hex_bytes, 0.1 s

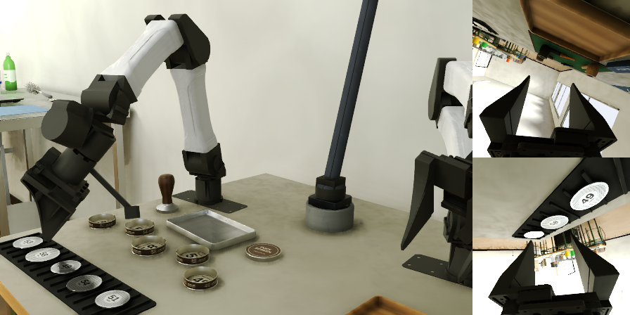R -323 327 843, -65 75 -7, 9 -2 -100, 69. L 246 265 580, -72 49 -50, 65 21 -73, 75. Camera 382, 0 23 97, 100 0 0

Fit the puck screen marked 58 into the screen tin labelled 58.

7F880C8037F77F880F148800800800800800800000
